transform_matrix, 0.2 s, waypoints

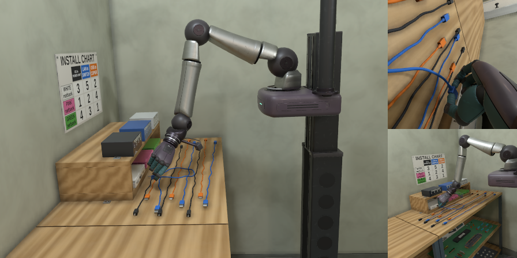R 560 211 35, 56 3 -83, -4 100 1, 4, tips 18 33 106, 18 59 107, 7 45 63, -10 43 56, -22 41 51. Base. Camera 341 1432 496, 5 -97 -22, -100 -4 -5
matrix: -0.830 -0.036 0.557 0.560 -0.024 0.999 0.029 0.211 -0.557 0.011 -0.830 0.035; gripper: 0.004; thumb: 0.018 0.033 0.106; index: 0.018 0.059 0.107; middle: 0.007 0.045 0.063; ring: -0.010 0.043 0.056; little: -0.022 0.041 0.051
base: 0.000 0.000 0.000

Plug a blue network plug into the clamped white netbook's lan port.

matrix: -0.829 -0.035 0.558 0.566 -0.022 0.999 0.029 0.210 -0.559 0.012 -0.829 0.034; gripper: 0.000; thumb: 0.018 0.038 0.104; index: 0.019 0.054 0.105; little: -0.021 0.041 0.051
